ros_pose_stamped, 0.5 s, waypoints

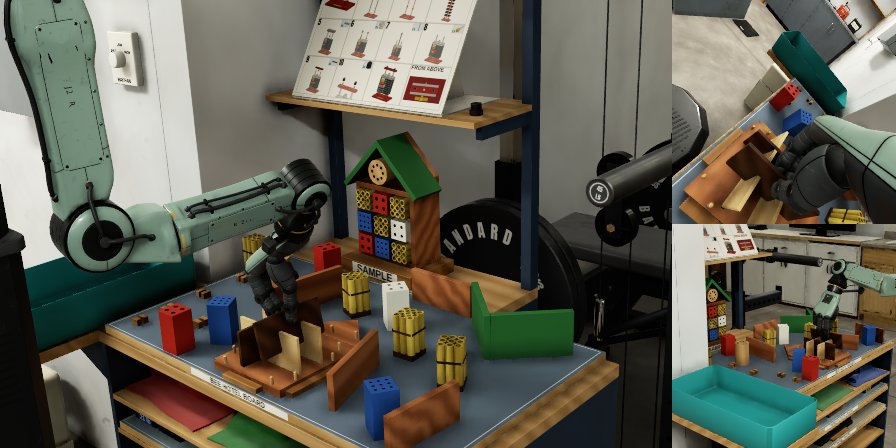R 429 17 825, 17 -14 -97, -10 98 -16, 0, tips 20 45 148, 30 64 149, 9 63 150, -14 52 67. Base. Camera -470 -1147 1473, 63 71 -32, 73 -68 -6
pose: {position: {x: 0.4289, y: 0.0167, z: 0.8249}, orientation: {x: -0.058, y: 0.992, z: -0.077, w: 0.084}}
gripper: {position: 0.0000}
thumb: {thumb_x: 0.0196, thumb_y: 0.0449, thumb_z: 0.1484}
index: {index_x: 0.0300, index_y: 0.0644, index_z: 0.1493}
middle: {middle_x: 0.0086, middle_y: 0.0635, middle_z: 0.1502}
ring: {ring_x: -0.0138, ring_y: 0.0520, ring_z: 0.0672}
base: {forward: 0.0000, left: 0.0000, turn_left: 0.000}

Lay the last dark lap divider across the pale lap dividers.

pose: {position: {x: 0.4293, y: 0.0086, z: 0.8180}, orientation: {x: -0.051, y: 0.995, z: 0.007, w: 0.087}}
gripper: {position: 0.0003}
thumb: {thumb_x: 0.0206, thumb_y: 0.0710, thumb_z: 0.1381}
index: {index_x: 0.0279, index_y: 0.0526, index_z: 0.1442}
middle: {middle_x: 0.0071, middle_y: 0.0499, middle_z: 0.1425}
ring: {ring_x: -0.0138, ring_y: 0.0521, ring_z: 0.0673}
base: {forward: 0.0001, left: 0.0000, turn_left: 0.000}
